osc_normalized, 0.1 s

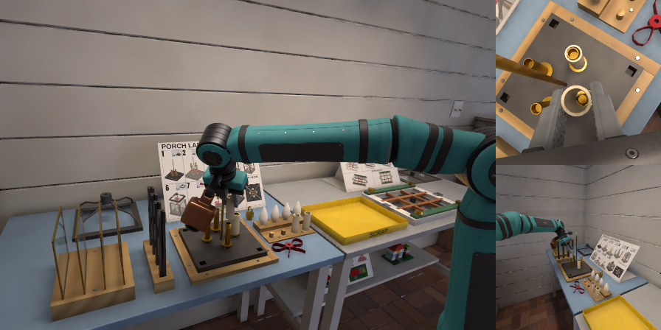R 658 234 187, 24 -44 -87, -87 -50 1, 25. Base. Camera 78 728 555, 69 -65 -31, -67 -74 7

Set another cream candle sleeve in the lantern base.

[0.001, 0.000, -0.002, 0.000, 0.000, 0.000, 0.65, 0.000, 0.000, 0.000]
